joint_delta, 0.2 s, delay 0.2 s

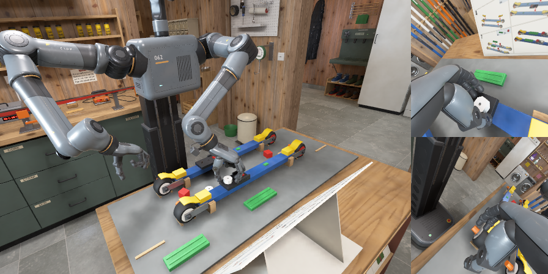R joints 41 109 -85 116 -39 51 59, 313 -315 137, 1 1 -100, -20 98 1, 66, tips 17 5 124, 27 88 125, 6 88 125, -13 41 66. L joints 95 12 -112 90 73 -82 154, 523 -53 93, 1 -1 -100, -62 -78 1, 44, tips 17 -17 124, 26 -77 124, 6 -77 125, -13 -40 66. Torso joints 787. Base. Camera 1001 -462 576, -74 50 -45, 59 81 -6

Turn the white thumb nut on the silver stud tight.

R497499501499501499497501t500501500i500500500m500500500r500500500 L460447553377601404593501t500501500i500500500m500499500r500500500 B500500500
